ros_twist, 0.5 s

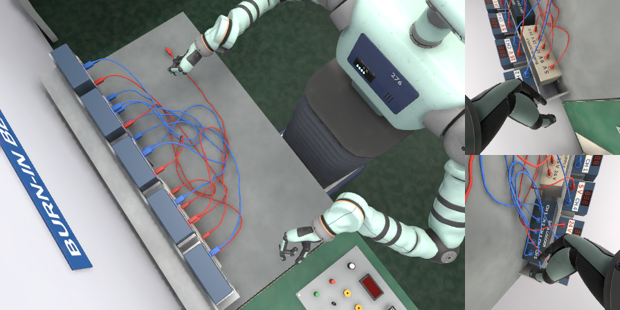R 433 -431 131, 41 -67 -62, 87 50 5, 11, tips 13 22 105, 13 56 106, 5 36 63. L 491 229 161, 56 55 -62, -68 73 4, 13, tips 13 -21 105, 13 -58 105, 5 -37 63. Base. Camera 606 111 1094, -16 -20 -97, -82 58 1

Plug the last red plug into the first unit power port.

right_twist: {linear: {x: -0.068, y: -0.205, z: -0.112}, angular: {x: 0.02, y: 0.06, z: -0.63}}
right_gripper: {position: 0.011}
right_thumb: {thumb_x: 0.000, thumb_y: 0.000, thumb_z: 0.000}
right_index: {index_x: 0.000, index_y: 0.000, index_z: 0.000}
right_middle: {middle_x: 0.000, middle_y: 0.000, middle_z: 0.000}
left_twist: {linear: {x: -0.040, y: 0.053, z: -0.011}, angular: {x: -0.01, y: -0.04, z: 0.31}}
left_gripper: {position: 0.013}
left_thumb: {thumb_x: 0.000, thumb_y: 0.000, thumb_z: 0.000}
left_index: {index_x: 0.000, index_y: 0.000, index_z: 0.000}
left_middle: {middle_x: 0.000, middle_y: 0.000, middle_z: 0.000}
cmd_vel: {linear: {x: 0.000, y: 0.000}, angular: {z: 0.000}}
